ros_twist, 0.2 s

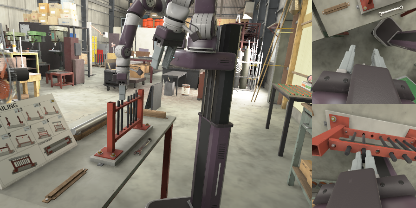R 393 32 274, 0 1 -100, -18 -98 -1, 11. L 297 402 472, 18 -30 -94, -85 -52 1, 42. Base. Camera 490 1165 527, -23 -94 -24, -97 22 5

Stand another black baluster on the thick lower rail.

right_twist: {linear: {x: 0.000, y: 0.000, z: -0.004}, angular: {x: -0.02, y: -0.01, z: 0.00}}
right_gripper: {position: 0.000}
left_twist: {linear: {x: 0.000, y: 0.000, z: 0.000}, angular: {x: 0.00, y: 0.00, z: 0.00}}
left_gripper: {position: 0.042}
cmd_vel: {linear: {x: 0.000, y: 0.000}, angular: {z: 0.00}}
